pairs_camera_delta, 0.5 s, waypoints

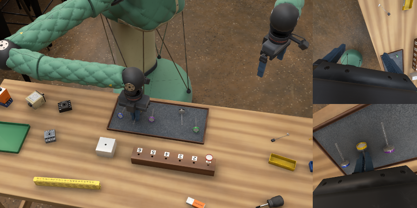R -82 52 1442, 1 68 74, 95 23 -23, 5. L 409 -141 1300, 4 63 78, -72 55 -42, 110. Camera 1165, -3 -63 -77

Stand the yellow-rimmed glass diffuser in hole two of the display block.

R: position x=+0 y=-9 z=-12 rotation rx=-0.4 ry=-0.8 rz=-0.6 grip=+2 | L: position x=+0 y=+0 z=+0 rotation rx=-0.1 ry=+0.0 rz=+0.0
